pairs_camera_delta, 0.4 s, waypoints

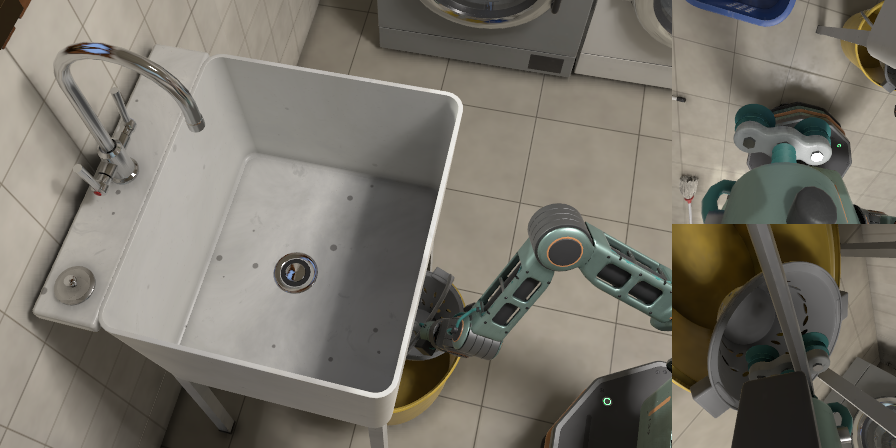R 179 240 1717, -39 7 92, -72 -64 -26, 40. L 98 424 1153, 8 44 89, 26 -87 41, 40. Camera 1989, -8 -44 -89

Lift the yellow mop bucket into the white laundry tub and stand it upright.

R: position x=-34 y=-32 z=-1 rotation rx=+8.2 ry=-10.8 rz=+4.1 | L: position x=+0 y=+0 z=+0
